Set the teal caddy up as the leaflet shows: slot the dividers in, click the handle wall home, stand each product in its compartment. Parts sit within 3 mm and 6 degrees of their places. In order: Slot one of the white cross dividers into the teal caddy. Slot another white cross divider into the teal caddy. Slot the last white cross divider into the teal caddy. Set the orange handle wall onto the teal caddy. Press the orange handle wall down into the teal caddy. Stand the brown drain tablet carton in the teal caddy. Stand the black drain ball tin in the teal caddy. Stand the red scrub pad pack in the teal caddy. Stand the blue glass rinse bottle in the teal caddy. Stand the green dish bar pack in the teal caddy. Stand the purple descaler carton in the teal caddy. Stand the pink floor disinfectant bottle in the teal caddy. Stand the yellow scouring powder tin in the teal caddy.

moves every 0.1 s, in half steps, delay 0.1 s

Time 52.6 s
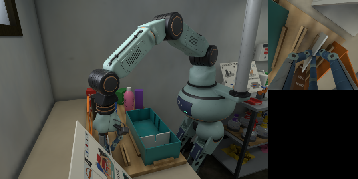C519 R477597365500600500404500472007t500489647i510506647m490506647e533494417

Rm506496499
Rt500505499i495496498m505497497
Rt500511496i488492494m511493493
Rt500516492i482489489m517490487
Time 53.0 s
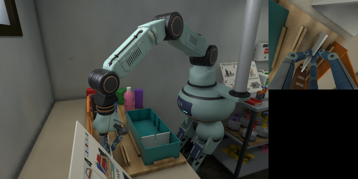C519 R477597365500600500404500472003t500488647i508505646m494505647e533494417

Rt500516491i482489488m518489486
hold
R500494500m517489487
R500474500
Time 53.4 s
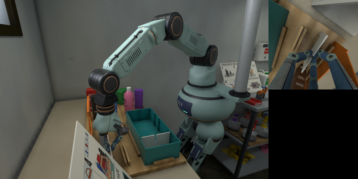C519 R477597365500600500404500472000t500490646i506504646m495504646e533494417

R502456501500502500500
R507450504500512500500
R515450506500524500500
R524454511500530500500
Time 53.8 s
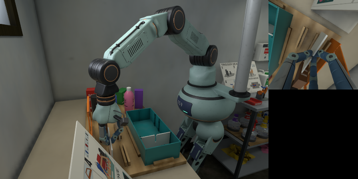C519 R478588365500600500402499478000t500490646i506504645m495504646e535488419

R529456517499534502500
R531462521499536502500
R531468521500536500500
R531472523500536500500
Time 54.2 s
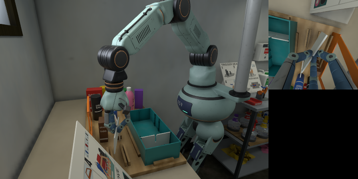C519 R485579369498600499400498504000t500490646i506504645m495504646e540477423

R530474525500538500500
R530478527500538500500
R529484529498536501500
R529486531498536501500
